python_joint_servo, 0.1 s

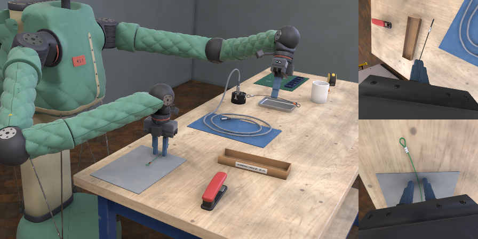R joints 63 51 -64 119 -103 101 -36, 674 -230 15, 0 0 -100, 99 13 0, 24. L joints 84 20 -63 65 -88 91 -132, 990 25 220, 2 -44 -90, -7 89 -44, 0. Torso joints 590. Camera 1392 -1455 720, -43 82 -38, 88 48 4
right.servo_j([1.099, 0.897, -1.116, 2.072, -1.803, 1.771, -0.622])
right.gripper.move(0.024)
left.servo_j([1.474, 0.352, -1.101, 1.128, -1.531, 1.582, -2.311])
left.gripper.move(0.000)
torso.move(0.590)

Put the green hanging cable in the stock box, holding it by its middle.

right.servo_j([1.098, 0.896, -1.118, 2.070, -1.806, 1.768, -0.623])
left.servo_j([1.474, 0.351, -1.102, 1.124, -1.531, 1.582, -2.312])
